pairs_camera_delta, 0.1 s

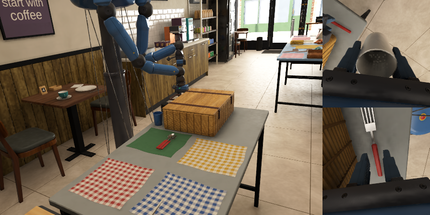R 164 -48 1863, 14 94 31, -88 -3 47, 29. L 153 -262 1965, 8 94 34, 9 -35 93, 59. Base. Camera 1451, -7 -94 -34

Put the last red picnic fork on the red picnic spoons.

R: position x=+3 y=+18 z=+5 rotation rx=+0.0 ry=+0.1 rz=+0.0 | L: position x=+0 y=+0 z=+0 grip=-3 | base forward=+0 left=+0 turn_left=+0.0
